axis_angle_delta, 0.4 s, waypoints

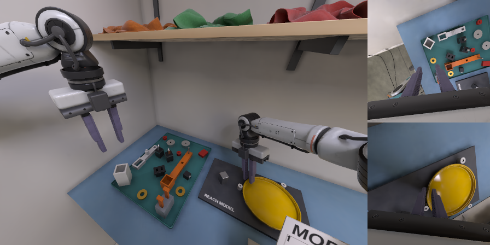R 548 -136 41, -19 -23 -96, -62 -73 30, 16. L 345 316 289, 1 4 -100, 93 -37 0, 40. Base. Camera 155 29 530, 80 27 -54, 32 -95 0

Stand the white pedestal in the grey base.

right position: -3.1 -0.4 6.9; rotation: 0.14 0.44 -0.89 0.5; gripper: 4.0
left position: 2.4 4.0 -8.5; rotation: 0.21 -0.04 0.98 28.1; gripper: 6.2
base: 0.0 0.0 0.0
